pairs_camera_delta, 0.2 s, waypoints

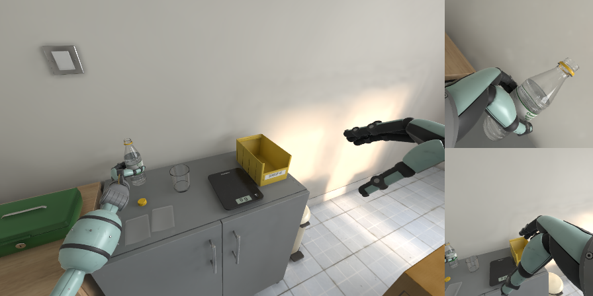R 233 18 320, -62 37 69, 22 -76 61, 96, tips 15 -12 123, 21 106 124, 4 106 125, -13 107 122. L -371 77 792, 34 -29 90, 94 16 -30, 65, tips 15 -7 125, 21 -88 126, 4 -88 125, -12 -87 122. Camera 552, -1 -86 -50

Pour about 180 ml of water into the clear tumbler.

R: position x=+0 y=+0 z=+0 rotation rx=+0.1 ry=+0.0 rz=+0.0 | L: position x=+0 y=+0 z=+0 grip=-7 thumb thumb_x=+0 thumb_y=-8 thumb_z=+0 index index_x=+0 index_y=+5 index_z=+0 middle middle_x=+0 middle_y=+3 middle_z=+0 ring ring_x=+0 ring_y=+4 ring_z=+0
